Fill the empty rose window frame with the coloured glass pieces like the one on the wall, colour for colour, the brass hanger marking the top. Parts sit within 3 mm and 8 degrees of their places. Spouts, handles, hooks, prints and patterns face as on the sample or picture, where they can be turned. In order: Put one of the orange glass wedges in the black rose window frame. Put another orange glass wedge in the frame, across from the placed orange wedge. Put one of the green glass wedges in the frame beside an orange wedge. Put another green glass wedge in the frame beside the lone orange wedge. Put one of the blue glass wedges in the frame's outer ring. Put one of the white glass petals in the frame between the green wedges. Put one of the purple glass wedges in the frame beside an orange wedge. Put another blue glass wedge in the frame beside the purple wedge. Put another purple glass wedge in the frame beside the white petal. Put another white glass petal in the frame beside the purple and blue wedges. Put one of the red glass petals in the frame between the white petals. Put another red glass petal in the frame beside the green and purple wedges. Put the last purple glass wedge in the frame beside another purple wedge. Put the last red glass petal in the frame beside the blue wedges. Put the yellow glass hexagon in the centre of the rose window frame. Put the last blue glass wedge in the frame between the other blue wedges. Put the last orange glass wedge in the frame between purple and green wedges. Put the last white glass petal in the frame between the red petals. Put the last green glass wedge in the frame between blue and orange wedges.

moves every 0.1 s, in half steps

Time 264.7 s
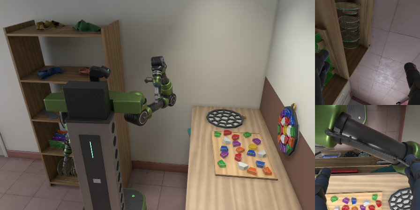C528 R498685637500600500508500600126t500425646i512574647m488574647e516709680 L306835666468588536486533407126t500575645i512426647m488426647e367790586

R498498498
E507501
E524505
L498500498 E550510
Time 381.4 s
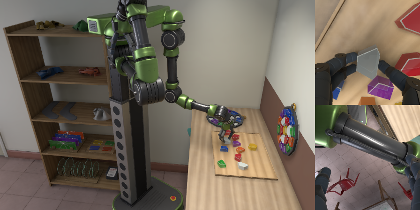C528 R467573508500600500579500439126t500425646i512574647m488574647e493597470 L615755613500600500589500545034t500526645i512475647m488475647e524682643

L498488502i500507498m500507498
L498476502t500490497i500508498m500508498
L500460502
L501448504
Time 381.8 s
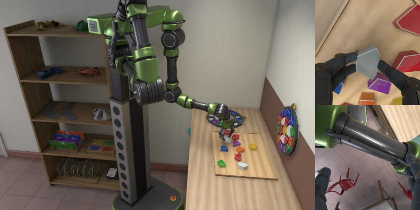C528 R468573508500600500580500439126t500425646i512574647m488574647e493597469 L615751613500600500589500545033t500525645i512475647m488475647e523682644

L505448517500496498500
L508456537498492500500
L512468561500488500500
L516476578500484500500
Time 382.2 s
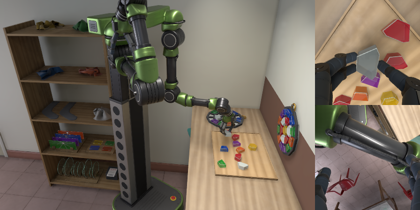C528 R467573508500600500579500439126t500425646i512574647m488574647e493597469 L617743620500600500587500549033t500525645i512475647m488475647e522682644

L521482596500482500500
L523486608500478500500
L527490619500476500500
L528494625502474500500
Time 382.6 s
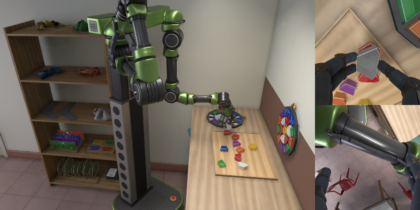C528 R467573508500600500579500439126t500425646i512574647m488574647e493597469 L621741639500600499579501561033t500525645i512475647m488475647e522682644

L529498631502472500500
L529500633502470500500
L529502633502470500500
L529502633502470500500
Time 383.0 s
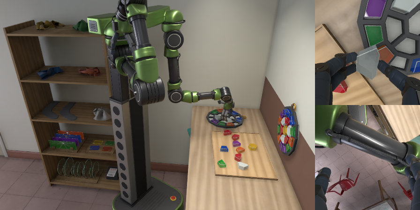C528 R468573508500600500579500439126t500425646i512574647m488574647e493597469 L626741662500600499567501574033t500525645i512475647m488475647e528682643

L529504633502470500500
L529506633502472500500
L528510629502474500500
L527510623502476498500
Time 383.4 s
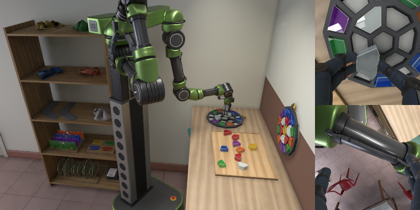C528 R468573508500600500579500439126t500425646i512574647m488574647e493597469 L632743686500600500553501585033t500525645i512475647m488475647e538681647

L526514613500478500500
L522514604500480500500
L518518588502484500500
L515518571502488500500
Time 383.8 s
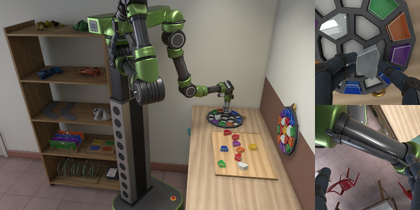C528 R468573508500600500579500439126t500425646i512574647m488574647e493597469 L636746704500600499543501590033t500525645i512475647m488475647e549678654

L509512541502492500500
L503504520
hold
hold
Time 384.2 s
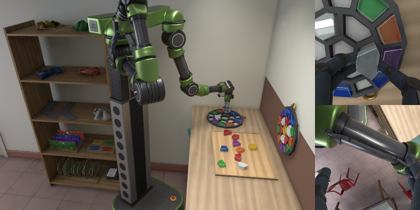C528 R468573508500600500579500439126t500425646i512574647m488574647e493597469 L637748708500600500541500591033t500525645i512475647m488475647e552677657

hold
hold
hold
L500510500
L500524502
